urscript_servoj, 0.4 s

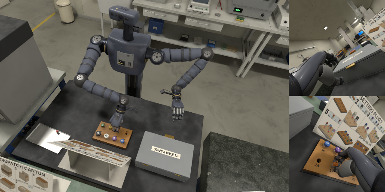R joints 78 1 -100 88 -141 89 -75, 530 87 853, 5 0 -100, 98 -20 5, 4, tips 15 38 124, 24 61 126, 5 54 124, -10 43 56, -22 42 51. L joints 39 109 -91 138 -54 -60 137, 397 439 957, 70 15 -70, -68 -15 -72, 50, tips 15 -15 124, 21 -79 126, 4 -79 125, -12 -80 122, -27 -82 110. Torso joints 670. Base. Camera 1116 362 2005, -62 -12 -77, -27 96 6
servoj([1.3664, 0.0173, -1.7395, 1.5410, -2.4551, 1.5487, -1.3144]) # right
rq_move(244) # right
set_thumb([0.015, 0.038, 0.124]) # right
set_index([0.024, 0.061, 0.126]) # right
set_middle([0.005, 0.054, 0.124]) # right
set_ring([-0.010, 0.043, 0.056]) # right
set_little([-0.022, 0.042, 0.051]) # right
servoj([0.6764, 1.9034, -1.5912, 2.4126, -0.9358, -1.0416, 2.3947]) # left
rq_move(123) # left
set_thumb([0.015, -0.015, 0.124]) # left
set_index([0.021, -0.079, 0.126]) # left
set_middle([0.004, -0.079, 0.125]) # left
set_ring([-0.012, -0.080, 0.122]) # left
set_little([-0.027, -0.082, 0.110]) # left
set_torso([0.670])
set_base([0.000, 0.000, 0.0000])

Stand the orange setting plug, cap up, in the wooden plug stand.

servoj([1.3713, 0.0195, -1.7369, 1.5450, -2.4488, 1.5536, -1.3172]) # right
rq_move(255) # right
set_thumb([0.015, 0.037, 0.124]) # right
set_index([0.025, 0.062, 0.126]) # right
set_middle([0.005, 0.055, 0.124]) # right
set_ring([-0.010, 0.042, 0.056]) # right
servoj([0.6765, 1.9043, -1.5911, 2.4141, -0.9356, -1.0421, 2.3939]) # left
rq_move(124) # left
